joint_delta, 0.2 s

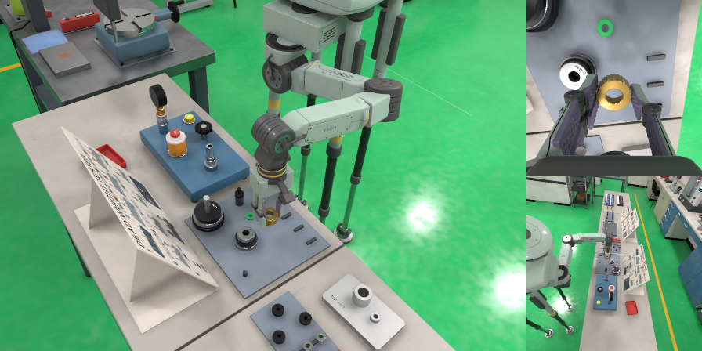R joints -87 103 79 99 75 99 -85, 629 288 83, -1 -1 -100, -94 35 1, 40. Torso joints 617. Base. Camera 1191 740 908, -55 -46 -70, -66 75 2

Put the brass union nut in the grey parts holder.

R498483541455535470598490 B500500500
